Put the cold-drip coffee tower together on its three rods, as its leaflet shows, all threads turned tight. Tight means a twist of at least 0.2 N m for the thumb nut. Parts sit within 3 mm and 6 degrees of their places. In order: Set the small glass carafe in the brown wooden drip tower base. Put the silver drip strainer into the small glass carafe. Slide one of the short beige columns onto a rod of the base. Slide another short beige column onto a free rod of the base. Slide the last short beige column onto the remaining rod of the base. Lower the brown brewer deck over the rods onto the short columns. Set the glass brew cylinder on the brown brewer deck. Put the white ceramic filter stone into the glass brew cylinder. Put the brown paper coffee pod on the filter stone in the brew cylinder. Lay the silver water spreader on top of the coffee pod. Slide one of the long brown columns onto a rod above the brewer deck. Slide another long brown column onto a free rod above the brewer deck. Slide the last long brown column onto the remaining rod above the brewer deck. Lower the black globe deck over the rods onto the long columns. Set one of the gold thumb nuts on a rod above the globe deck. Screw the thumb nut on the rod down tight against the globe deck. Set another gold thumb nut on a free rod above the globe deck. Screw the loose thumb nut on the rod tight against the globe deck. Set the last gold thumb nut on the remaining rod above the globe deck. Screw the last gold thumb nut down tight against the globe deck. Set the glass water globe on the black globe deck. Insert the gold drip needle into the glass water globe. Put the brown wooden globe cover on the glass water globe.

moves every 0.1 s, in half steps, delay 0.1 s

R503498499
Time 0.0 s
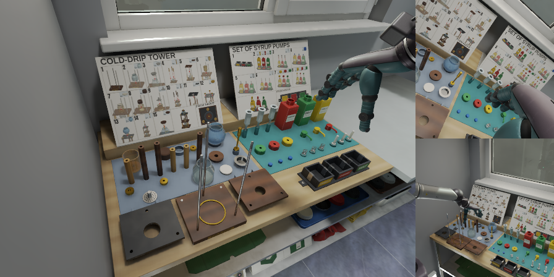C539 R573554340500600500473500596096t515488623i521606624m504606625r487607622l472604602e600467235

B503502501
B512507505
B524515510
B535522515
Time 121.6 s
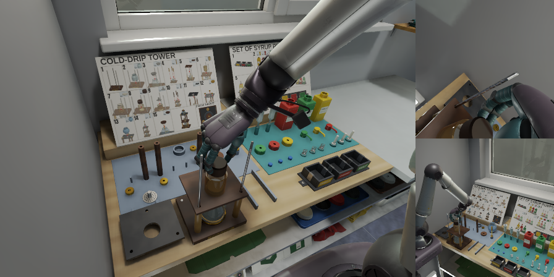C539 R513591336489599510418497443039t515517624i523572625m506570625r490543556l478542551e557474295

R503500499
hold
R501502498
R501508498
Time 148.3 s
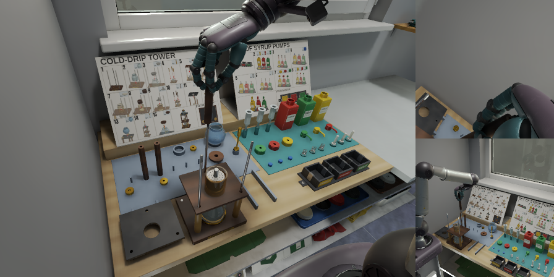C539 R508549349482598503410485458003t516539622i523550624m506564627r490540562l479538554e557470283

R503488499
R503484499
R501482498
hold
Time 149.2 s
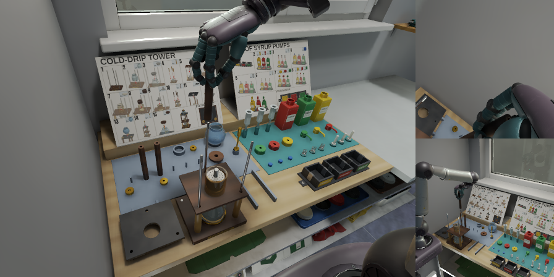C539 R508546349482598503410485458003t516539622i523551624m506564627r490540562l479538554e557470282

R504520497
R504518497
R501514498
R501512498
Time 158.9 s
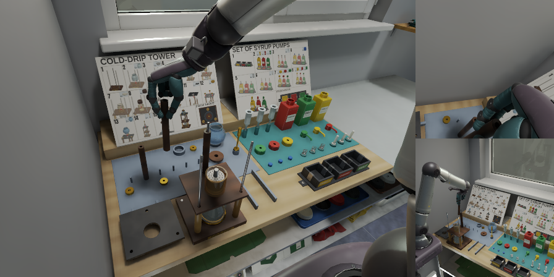C539 R482570356493599486403496526006t515535624i523553625m506559626r491540561l480538555e546474294

R546404429500460500500
R546404429500460500500
R546406427500460500500
R550408424502460501500
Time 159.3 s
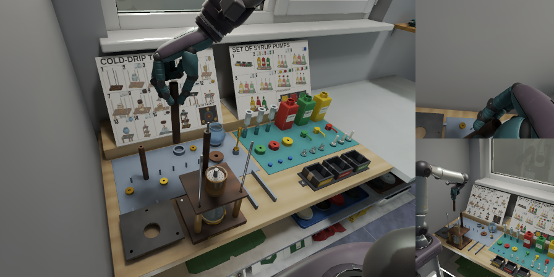C539 R490553343496599486400496502006t515535624i523553625m506559626r491540561l480538555e552469281

R552414421502462501500
R553428419501466498500
R552448421501472498500
R542486436500482500500
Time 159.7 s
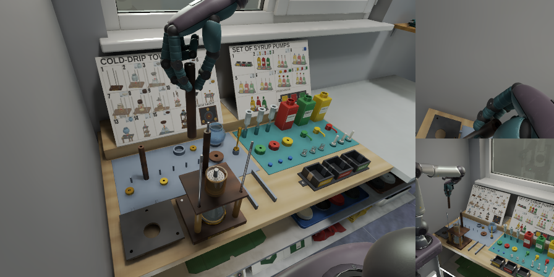C539 R498540331499599487402496483006t515535624i523553625m506559626r491540561l480538555e555467267

R529520454
R516538477
R506534492498498499500
R503522499
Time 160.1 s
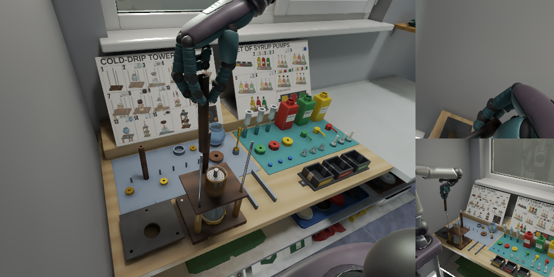C539 R503541322500599487403496475006t515535624i523553625m506559626r491540561l480538555e557467259

hold
R503502499
hold
hold
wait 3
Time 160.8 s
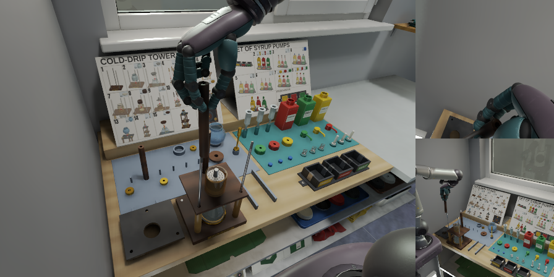C539 R504543322500599487403497474006t515535624i523553625m506559626r491540561l480538555e556467261

R502500501
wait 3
R502502501505500504500
R502504501508500506500
R502504501508500506500
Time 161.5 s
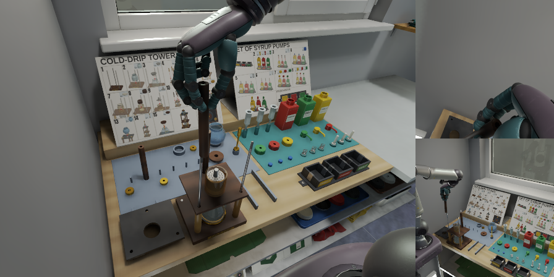C539 R503543322500599487403496474006t515535624i523553625m506559626r491540561l480538555e556467261

hold
hold
hold
hold
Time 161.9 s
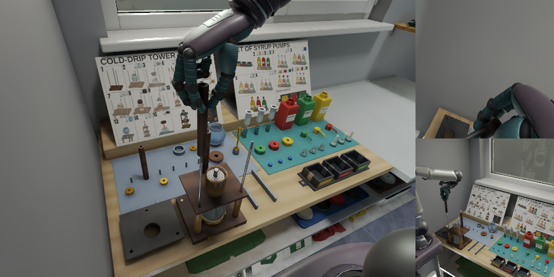C539 R503544323497600491404495474006t515535624i523553625m506559626r491540561l480538555e557467259

R500502500
R500508500
R500512500
R503514499
R503512499
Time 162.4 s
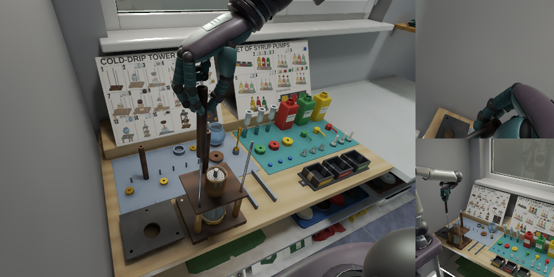C539 R503546323497600491404495474006t515535624i523553625m506559626r491540561l480538555e556467260

R503508499
hold
hold
hold
R503512499498500499500
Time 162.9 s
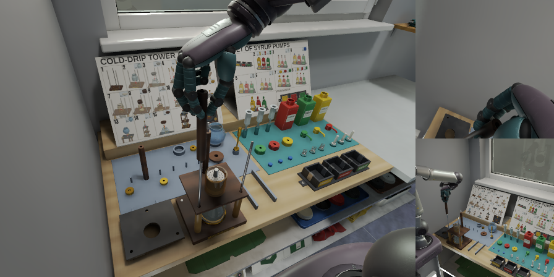C539 R503547323497600491404495474006t515535624i523553625m506559626r491540561l480538555e556467261

R504528497
R504550497492500498500
R504566497486498497500
R504582500482498496500
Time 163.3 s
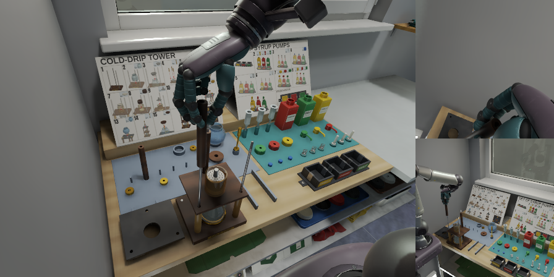C539 R503553322498599488404495474006t515535624i523553625m506559626r491540561l480538555e556467263

R504592502480498495500
R501596503480500495500
R501596503483500494500
R502588501e479522576
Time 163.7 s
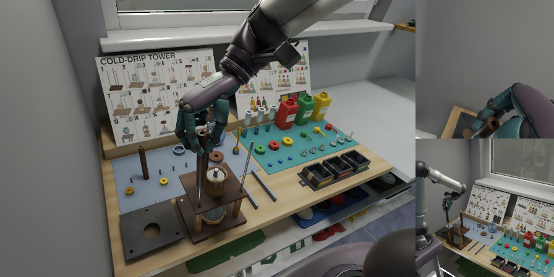C539 R504569322501597476404494474007t515534624i523553625m506559626r491540561l480538555e553468278

R502578501e480522559
R500564500500500500500
R500552500
R502536501
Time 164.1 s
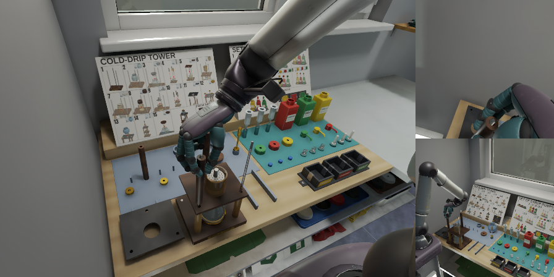C539 R504583322502596472404495474007t516534624i523553625m506559625r491540561l480538555e550472289

R502526501
hold
hold
hold
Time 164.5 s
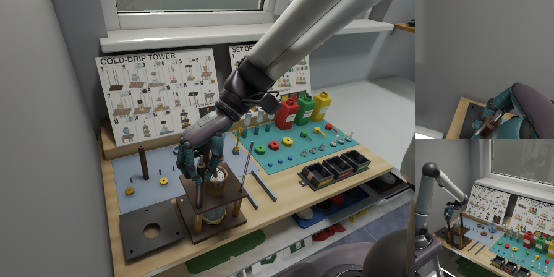C539 R504587322502596473404495474006t516534624i523553625m506559625r491540561l480538555e550474294

Rt500507498i499497499m500496499l499500500
R500500500t500499500i500499500m500499500l500500501
Rt500498500i500502500m500502500l501500500
Rt500496500i500504500m500504500l501500500
R503498499t499493500i501513501m500508500r500500501l500500501
Rt498493500i501514500r500500502
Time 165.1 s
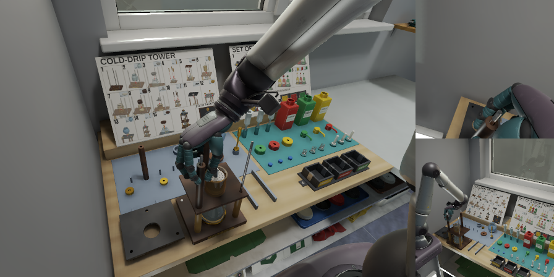C539 R503587322502596473404495474012t517531624i524555625m506561625r491540561l480538555e549474294

Rt499497500i500510500r500500503l500500502
Ri499502500m500501500
Rt500501500r500500502l500500502
Rr499500502
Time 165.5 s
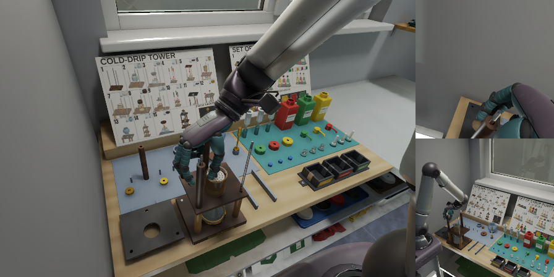C539 R504587323502596473404495474027t516526624i524568625m506567626r491540564l479538557e550474293

R502498496
Rl500501501
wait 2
R503480499t499494501i500507500m500506500
R503458499t499492501i500509500m500508500
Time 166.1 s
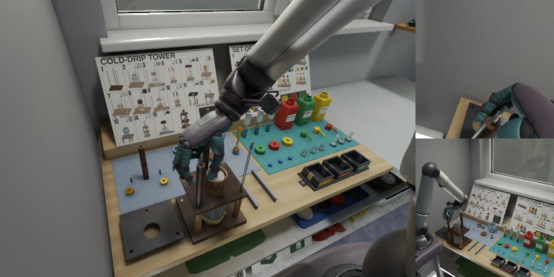C539 R504587322502596473404495474026t516526624i524567625m506567626r490540566l479539559e550474293

R503426499t500493500i500507500
R501406498
R495398506502500501500
R483406516504500502500
